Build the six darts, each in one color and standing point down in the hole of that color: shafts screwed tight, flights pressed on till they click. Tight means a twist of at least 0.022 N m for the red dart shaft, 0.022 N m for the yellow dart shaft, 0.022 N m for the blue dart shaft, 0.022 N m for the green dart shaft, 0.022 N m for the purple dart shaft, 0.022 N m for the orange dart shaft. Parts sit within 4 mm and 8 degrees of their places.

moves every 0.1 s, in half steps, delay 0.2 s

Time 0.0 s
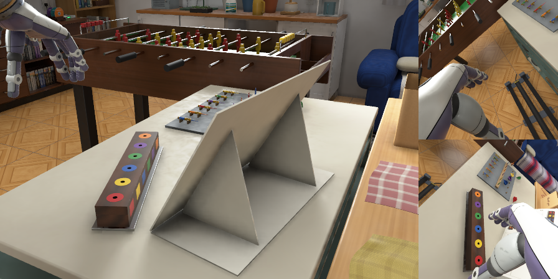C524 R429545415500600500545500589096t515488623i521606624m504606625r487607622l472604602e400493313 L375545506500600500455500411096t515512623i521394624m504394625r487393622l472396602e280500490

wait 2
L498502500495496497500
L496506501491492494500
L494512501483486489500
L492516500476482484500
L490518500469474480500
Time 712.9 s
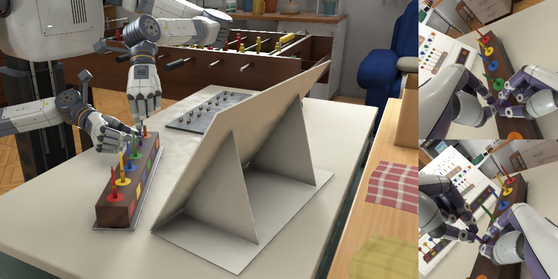C524 R456594470596528497497500400000t515538625i516555625m507546563r490543556l478542551e330594490 L458585470501600501499499600000t516462624i517446625m507456565r490459557l479460552e504541563

L502498498498578502500
L502500498500582502500t498491497r500498499l500499499e492496471
L500502498500586502500
L499500496500594500500e478512443
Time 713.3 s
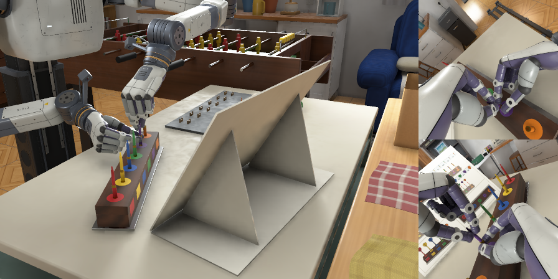C524 R456594470596527497496501400000t516538624i516556625m507546563r490543556l478542551e330594490 L458585469501600500558500582000t517461624i517446626m507455563r490458557l478459551e507527562

L498500498500602500500
L497500496500608500500
L497500496500612500500e447502403
L497500496500610500500
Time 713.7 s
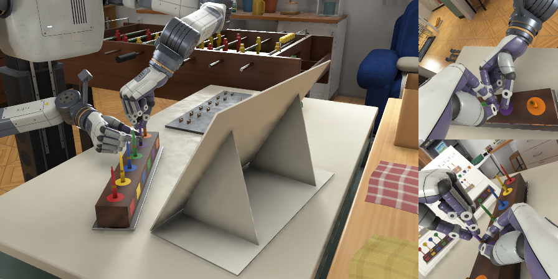C524 R456594470596528497496500400000t516539624i516556625m507546563r490543556l478542551e330595490 L458585469501600499596500530000t518461624i517447625m507455563r490457556l478458551e503530551

L495500497502610498500t495491497e438482407
L496500499502610498500
L497500496502612498500e438474427
Rt501511496i502488496 L497500496502610498500t493492497
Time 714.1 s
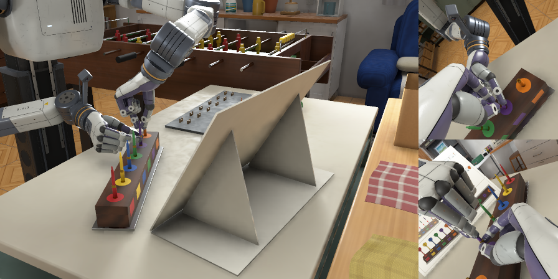C524 R456594470596528497496500400000t516539624i516556625m507546563r490543556l478542551e330594490 L458585469499600499589500454000t520461624i517447625m507455563r490457556l478458551e492529533

L495500497502606498500
L496500499502576498500
L495498497500536498500t493494497i502511495
hold
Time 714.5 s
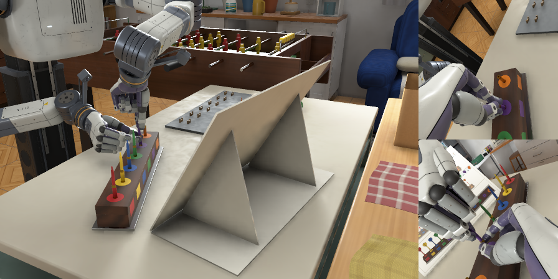C524 R456594470596528497496500400000t516539624i517557625m507546563r490543556l478542551e330594490 L458585470499600500531500405000t519459623i517447625m507455563r490457556l478458551e482525521

L495500497
Rt501509497i501489496 Lt499493497i500508497
Rt500504499i500496499 Lt499496499i500504499m500500501r500501501l500501501
Rt500499500i500501500 Lt499504501i499495501m500501506r500502504l501503503
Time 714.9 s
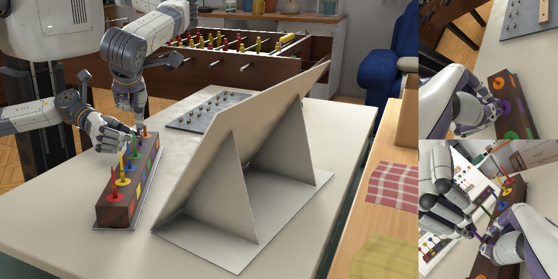C524 R456594470596528497496500400000t515539624i517557625m507546563r490543556l478542551e329594490 L458585470500600500516500401000t516459623i518450624m507455563r490457556l478458551e480525519

Rt500497500i500503500 Lt498511501i498487501m500503507r500501506l501502507
Rt500495500i500504500 Lt498512501i498485501m500501509r500502508l501502507
Rt500493500i499506500m500498503r500498503l500499503 Lt499510501i498486501m500501504
Ri499504500m500499504r500499503 Lt500504500i499494500m500500502
